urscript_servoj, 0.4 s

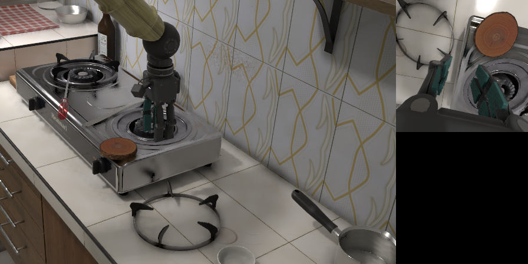R joints 145 13 -8 97 -8 -46 3, 762 -404 182, 1 0 -100, 21 98 0, 50. Torso joints 539. Camera -46 -1312 836, 64 61 -48, 72 -69 8
servoj([2.5251, 0.2259, -0.1411, 1.6913, -0.1366, -0.8016, 0.0555])
rq_move(142)
set_torso([0.539])

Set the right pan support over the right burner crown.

servoj([2.5926, 0.3637, -0.2008, 1.7711, -0.2855, -0.7600, -0.1984])
